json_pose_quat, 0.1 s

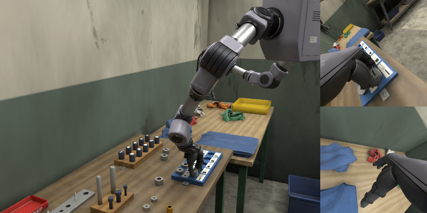R 623 -92 207, -13 -1 -99, 97 -19 -12, 96, tips 15 -12 123, 26 105 124, 5 106 125, -16 106 122, -40 102 103. L 116 447 46, 1 1 -100, -32 95 0, 28, tips 15 -23 124, 22 -66 126, 5 -67 125, -12 -43 56, -28 -41 50. Base. Camera -702 1149 585, 82 -53 -24, -54 -84 0
{"right": {"position": [0.623, -0.092, 0.207], "rotation": [0.036, -0.770, -0.635, 0.052], "gripper": 0.096, "thumb": [0.015, -0.012, 0.123], "index": [0.026, 0.105, 0.124], "middle": [0.005, 0.106, 0.125], "ring": [-0.016, 0.106, 0.122], "little": [-0.040, 0.102, 0.103]}, "left": {"position": [0.116, 0.447, 0.046], "rotation": [0.005, -0.163, 0.987, 0.003], "gripper": 0.028, "thumb": [0.015, -0.023, 0.124], "index": [0.022, -0.066, 0.126], "middle": [0.005, -0.067, 0.125], "ring": [-0.012, -0.043, 0.056], "little": [-0.028, -0.041, 0.050]}, "base": [0.000, 0.000, 0.000]}

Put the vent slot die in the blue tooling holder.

{"left": {"position": [0.117, 0.446, 0.041], "rotation": [0.007, -0.162, 0.987, 0.004], "gripper": 0.013, "thumb": [0.018, -0.046, 0.117], "index": [0.021, -0.054, 0.122], "middle": [0.005, -0.056, 0.121], "ring": [-0.012, -0.042, 0.056], "little": [-0.027, -0.040, 0.051]}}
